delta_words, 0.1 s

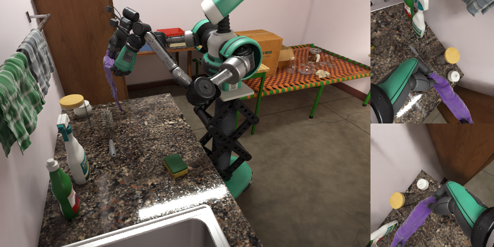R -373 386 1147, -15 58 -80, -62 57 53, 0, tips 14 43 124, 22 50 125, 3 48 126, -12 47 122, -28 49 110. L -315 389 977, -61 58 54, 16 -58 80, 0, tips 13 -45 124, 22 -50 126, 3 -50 127, -12 -47 122, -28 -49 109. Base. Camera 826, -1 57 82, 100 1 0

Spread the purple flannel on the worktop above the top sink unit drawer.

R left 6 down 17 near 1 tipaway 0t507537478i496476488m502488494r500501500l500500500 L left 5 down 17 near 2 tipaway 0 open 1t508464478i497522489m502514492r500499500l500500500 B500500500
